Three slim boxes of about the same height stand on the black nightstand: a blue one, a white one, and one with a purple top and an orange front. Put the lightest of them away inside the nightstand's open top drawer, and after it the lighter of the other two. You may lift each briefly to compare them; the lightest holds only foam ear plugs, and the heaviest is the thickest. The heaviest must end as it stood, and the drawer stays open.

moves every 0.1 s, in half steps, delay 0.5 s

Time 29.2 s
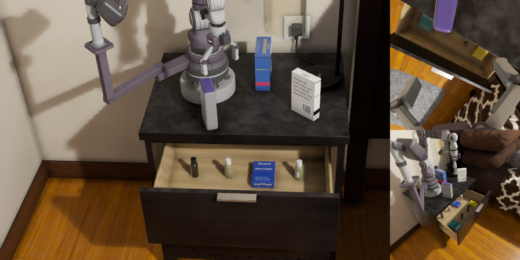C538 R500732613500600500579500561092e492679659

hold
R494510510502510501500
R482526524503526503477
R468546547506546502500
R454564563507564504500
R453568568510566503500
R460560560509558502500
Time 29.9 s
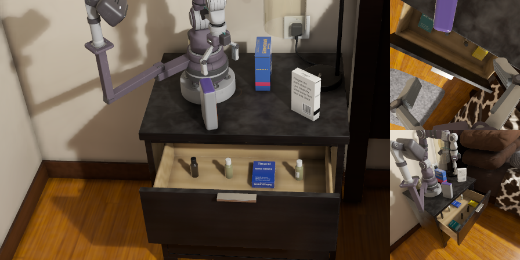C538 R500732613500600500580500560092e492679660

R472540542506540502500
R486522522
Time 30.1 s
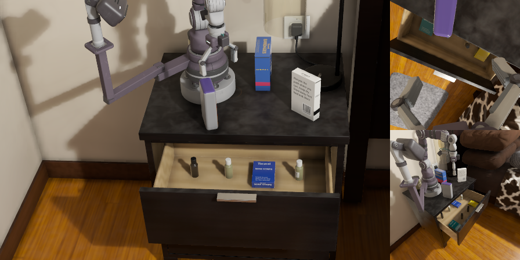C538 R498735616499600501586500552083e491678661

R495508509502510501500
hold
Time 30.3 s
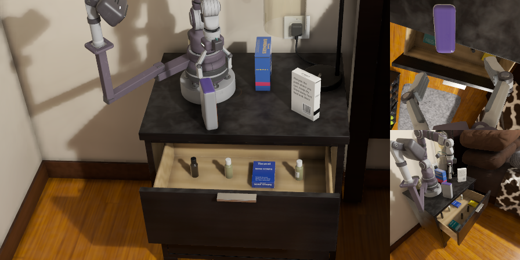C538 R494741621499600504594500534069e490678664

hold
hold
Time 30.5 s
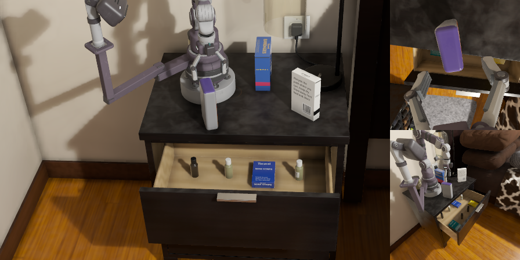C538 R491745626499600506598500521069e490677666

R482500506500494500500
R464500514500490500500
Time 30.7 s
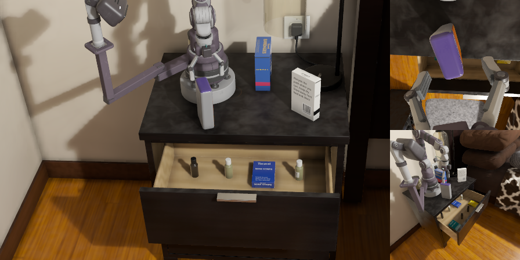C538 R490746627499600507599500517069e490677666

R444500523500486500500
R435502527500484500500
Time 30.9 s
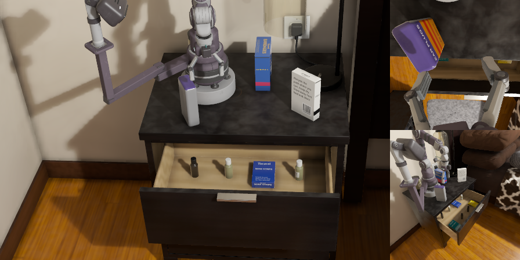C538 R490746627499600507599500517069e490677666

R437514525502482501500
R445530522502484501500
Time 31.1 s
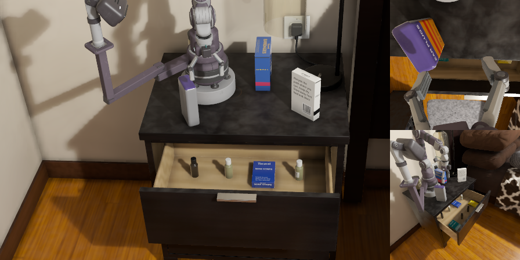C538 R490746627499600507599500517069e490677666

R464544514
R481552507500496500462
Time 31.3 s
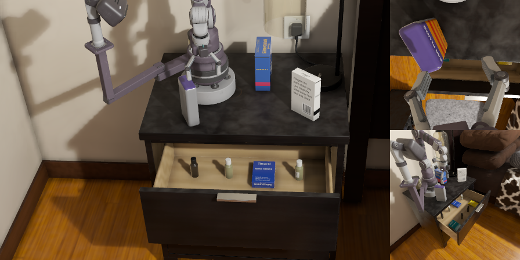C538 R486746628499600507598500521069e489677668

R493552502
R499546502
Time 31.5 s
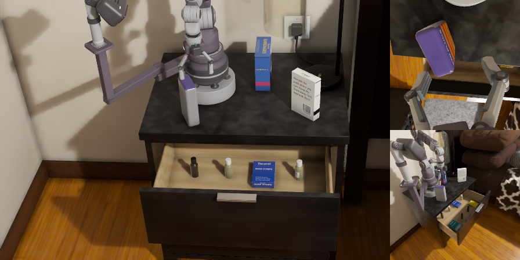C538 R481747630499600506597500525069e489677669

R500530500
hold
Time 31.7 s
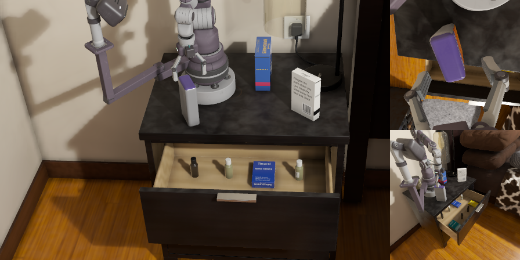C538 R477750632498600507596500529069e488677668

hold
hold
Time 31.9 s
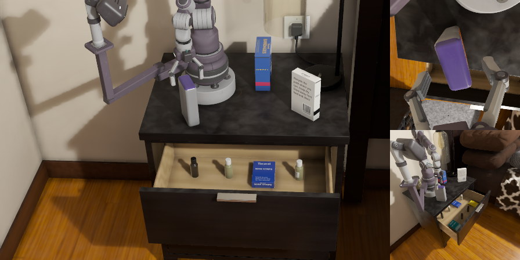C538 R476755632498600507596499529068e488678665

hold
hold
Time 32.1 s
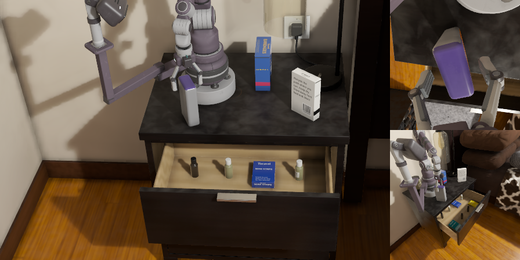C538 R476758632498600507596499530054e488678662

R501476498500496500500
R504448495500492500500
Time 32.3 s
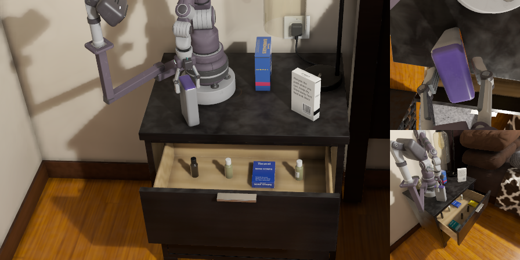C538 R476758632498600507596500529036e488678662

R510414485500474500500
R518396473500456500500
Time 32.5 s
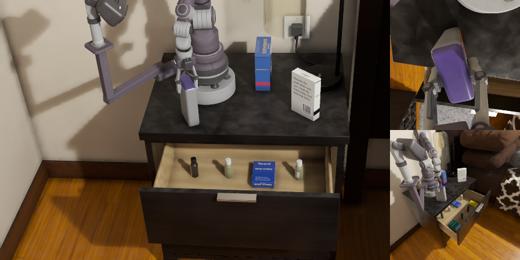C538 R476758632498600507596500529034e488678662

R526402460502434501500
R533422452502418501500
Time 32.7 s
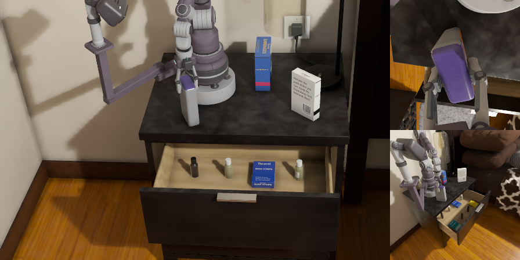C538 R476758632498600507595500530034e488678662

R538448446500408500500
R539470444500404500500
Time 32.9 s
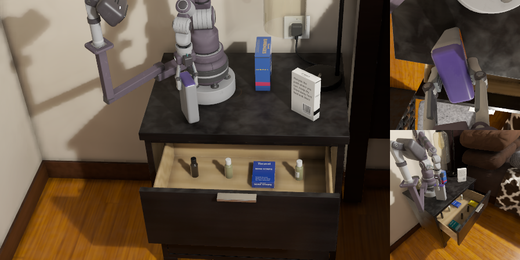C538 R477752631498600507594500534034e488677666

R539486441500404500500
R538496443500404500500
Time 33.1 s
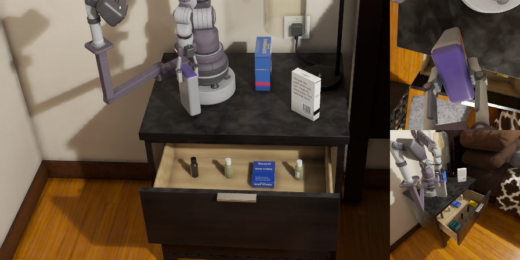C538 R478743629497600506588500548034e489677669

R538504443500404500500
R538510443500406500500
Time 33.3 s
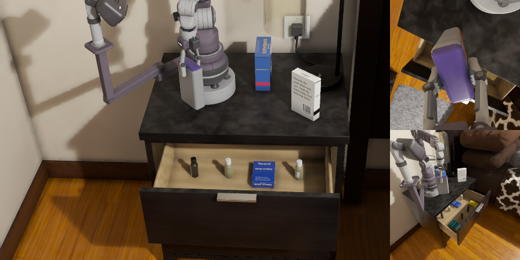C538 R481738624495600506573500568034e489677667

R539518444500406500500
R539524444500406500500
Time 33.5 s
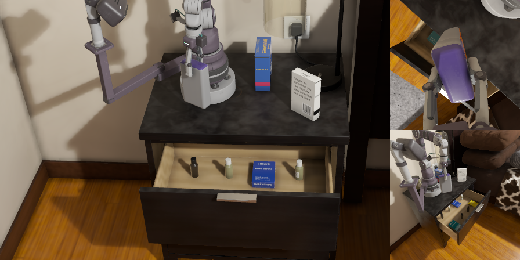C538 R484736620493600504552500585034e490678664

R539530444500404500500
R539538444498404499500
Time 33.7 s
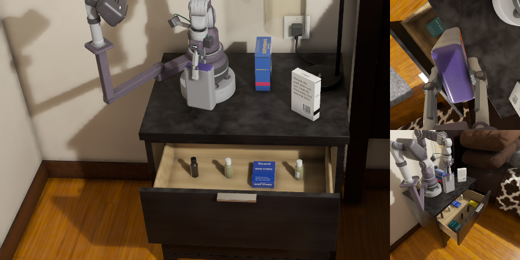C538 R487736615493600503528500596034e490678660

R540548447498404499500
R541560451498404499500
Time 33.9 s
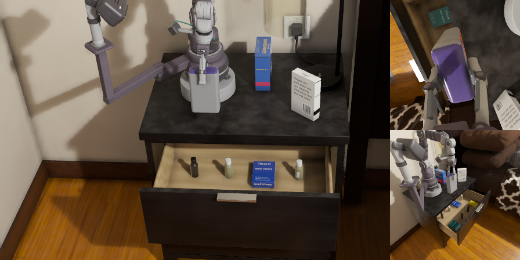C538 R491738611492600501502499600034e492679657

R542576454498406499500
R542592457498406499500
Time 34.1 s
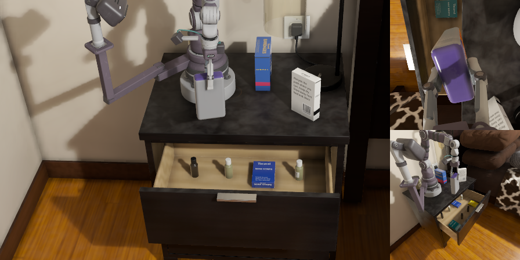C538 R494740606492600499476499597034e493681653

R541610464500412500500
R537624471500420500500
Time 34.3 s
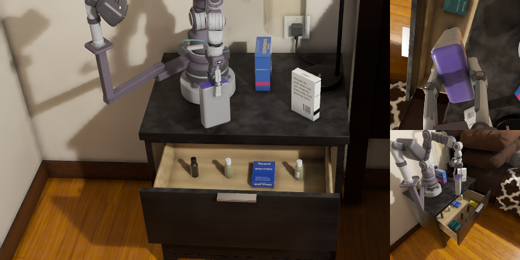C538 R497743602493600497451499587034e495683649

R532636480500432500500
R524642487500446497500
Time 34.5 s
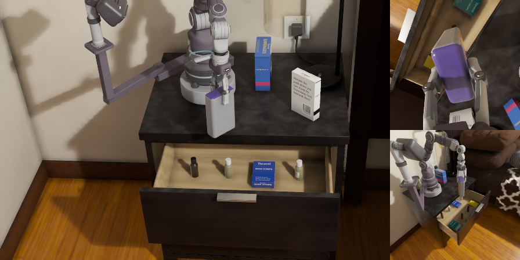C538 R500749598494600495429499571034e496685645

R516642493500462497500
R511634496500476497500
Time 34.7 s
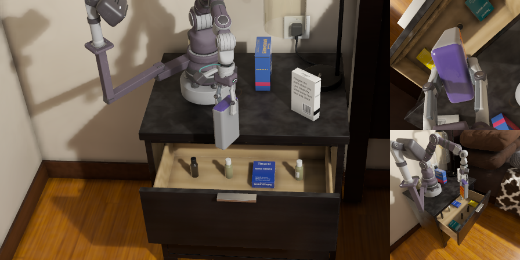C538 R504757595496600494414499551034e499689640

R506612500500486500500
R503586500
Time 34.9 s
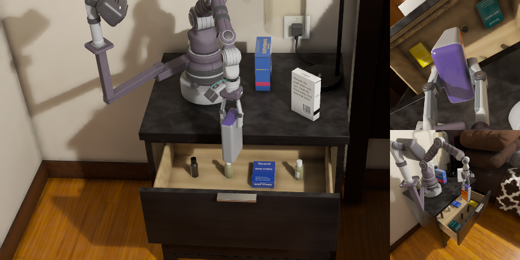C538 R507768593497600494405499532034e501695635

R502552501
hold
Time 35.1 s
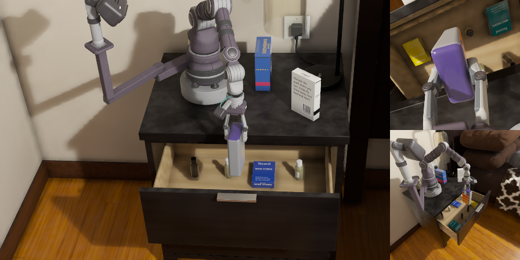C538 R509779592498600494402499519034e503701631

hold
R500502500
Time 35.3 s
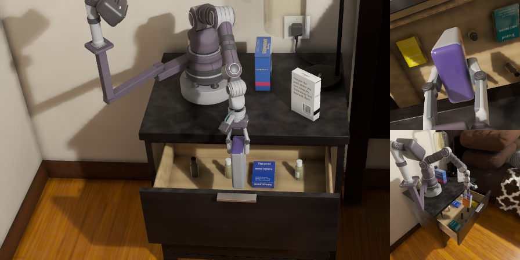C538 R509789592499600494401500514034e504708628

hold
hold
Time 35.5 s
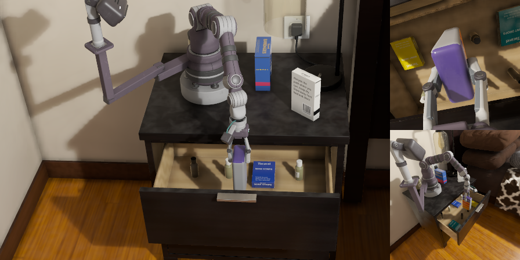C538 R509795592499600494401499513034e505713627

R498522499
R500546497498500499500
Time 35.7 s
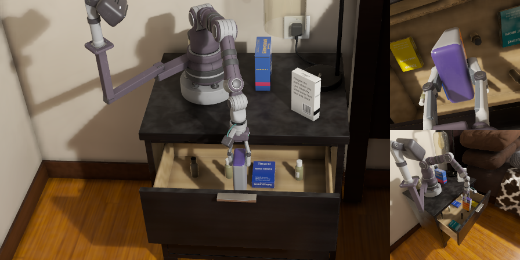C538 R509796592499600493401499513034e505713626

R500574497
R501588498
R501588498
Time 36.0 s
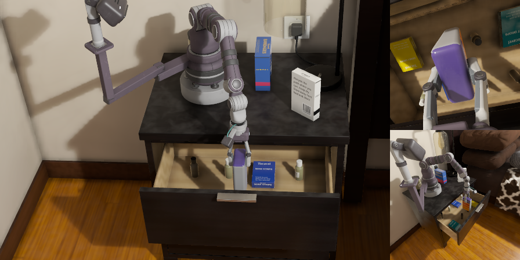C538 R509796592499600493401499513034e505713626

R500580500
R500566500
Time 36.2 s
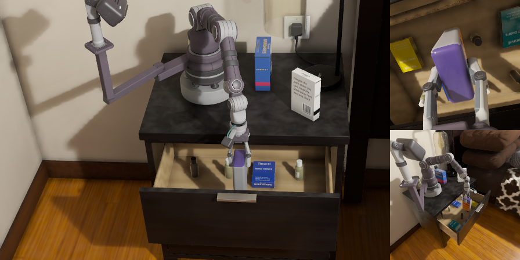C538 R509799592499600493401500513034e505716626

R500552500
R500538500
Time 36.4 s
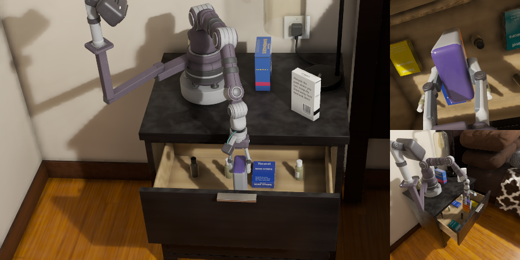C538 R509806591499600493401500513034e505722625

R500528500
R500518500
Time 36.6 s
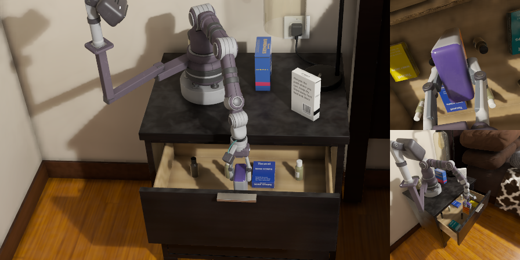C538 R509813591499600493401500513034e504729625

hold
hold
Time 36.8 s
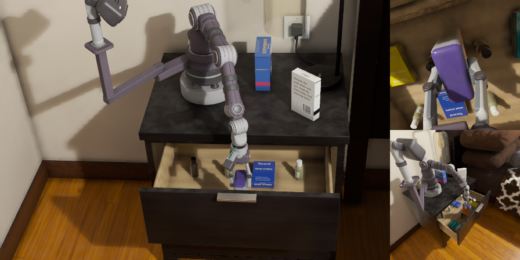C538 R509818591499600493401500513034e504734625

hold
hold
